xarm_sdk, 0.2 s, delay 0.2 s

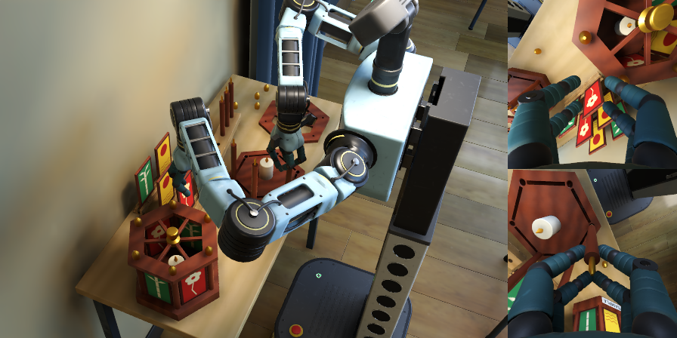R 251 58 172, 0 0 -100, -90 44 0, 10, tips 19 -13 130, 19 13 131, -19 6 128, -19 -6 128. L 404 279 246, 0 0 -100, 72 69 0, 27, tips 18 22 131, 19 -22 131, -19 -22 131, -19 22 131. Base. Camera -65 1085 1285, 25 -64 -73, -92 -39 2
right.set_servo_cartesian([250.7, 58.3, 172.4, -179.9, 0.1, -116.4])
right.set_gripper_position(77)
right.move_thumb(18.6, -13.5, 130.4)
right.move_index(18.6, 12.8, 130.7)
right.move_middle(-18.6, 5.7, 128.2)
right.move_ring(-18.6, -6.0, 128.1)
left.set_servo_cartesian([404.4, 279.3, 245.5, -179.9, 0.0, 133.8])
left.set_gripper_position(209)
left.move_thumb(18.5, 22.1, 130.8)
left.move_index(18.6, -21.6, 131.0)
left.move_middle(-18.6, -21.6, 130.8)
left.move_ring(-18.6, 21.6, 131.0)
base.move(0.0, 0.0, 0.0)

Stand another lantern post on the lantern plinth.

right.set_servo_cartesian([250.7, 58.6, 160.9, -179.9, 0.0, -116.4])
right.set_gripper_position(0)
right.move_thumb(18.6, -2.9, 126.5)
right.move_index(18.6, -3.1, 123.8)
right.move_middle(-18.6, -2.9, 124.2)
right.move_ring(-18.6, 2.6, 124.2)
left.set_gripper_position(212)
left.move_thumb(18.5, 22.3, 130.7)
left.move_index(18.6, -22.0, 131.1)
left.move_middle(-18.6, -21.9, 130.9)
left.move_ring(-18.6, 22.0, 131.1)
base.move(-0.1, 0.1, 0.0)
